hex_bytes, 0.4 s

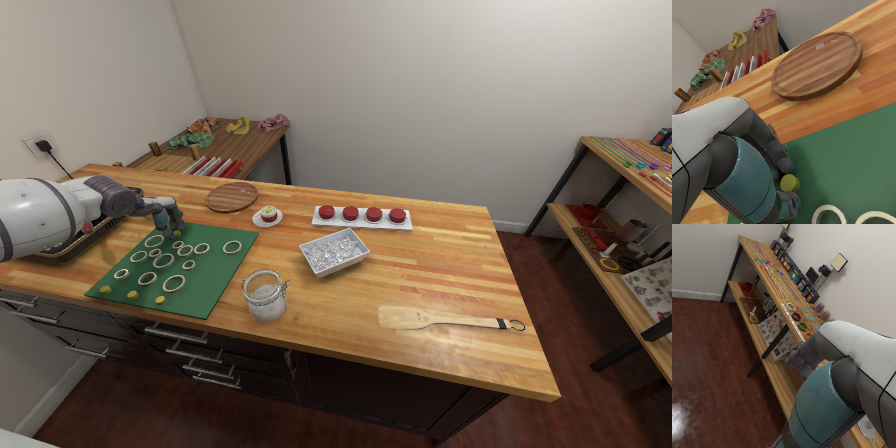R 644 217 146, 0 100 0, 85 0 53, 119, tips 21 -14 152, 30 130 154, 6 130 155. L -546 594 644, 0 100 0, 5 0 -100, 24, tips 21 -36 153, 30 -80 155, 6 -80 154. Base. Head 12 41. Camera 1524, 0 66 75, 100 0 0

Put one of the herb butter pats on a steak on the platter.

80080080080080080000080080080080080080080080080080180B80C80F801800DE47FE7D280080083C7FF80182E801800800800800800
